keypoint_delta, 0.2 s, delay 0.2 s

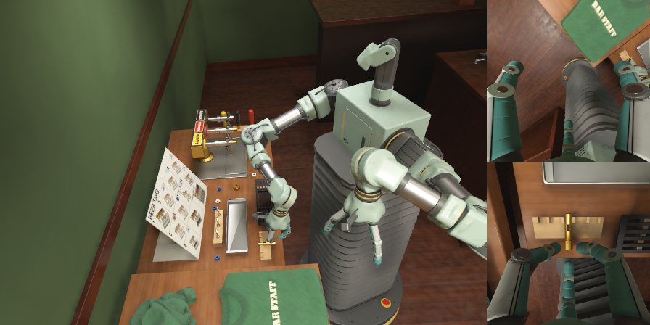R 29 1140 871, -18 98 0, 48 8 87, 29, tips 0 -23 147, 19 11 146, -20 11 146. L 240 754 569, 0 100 0, -98 0 21, 142, tips 0 82 147, 71 -41 147, -71 -41 147. Base. Camera 1204, -5 65 76, 100 8 0

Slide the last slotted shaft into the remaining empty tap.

R503532500497499495502500503t500501500i500500500m500500500 L500500500500500500500500500 B500500500
